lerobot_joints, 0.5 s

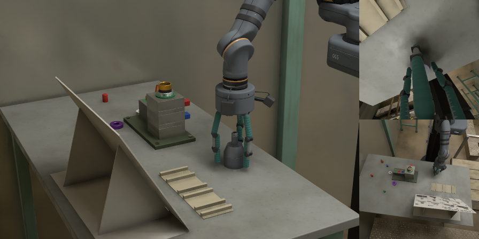R joints 93 -110 66 76 -11 44 -7, 480 -22 24, 0 1 -100, 21 -98 -1, 75. Torso joints 870. Camera 1237 1213 719, -40 -83 -38, -90 44 -2
{"j1.pos": 92.8, "j2.pos": -110.1, "j3.pos": 66.3, "j4.pos": 75.6, "j5.pos": -11.0, "j6.pos": 44.2, "j7.pos": -6.7, "grip.pos": 59, "t1.pos": 870.3}

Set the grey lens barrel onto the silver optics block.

{"j1.pos": 92.8, "j2.pos": -110.1, "j3.pos": 66.3, "j4.pos": 75.6, "j5.pos": -11.0, "j6.pos": 44.2, "j7.pos": -6.8, "grip.pos": 27, "t1.pos": 870.3}
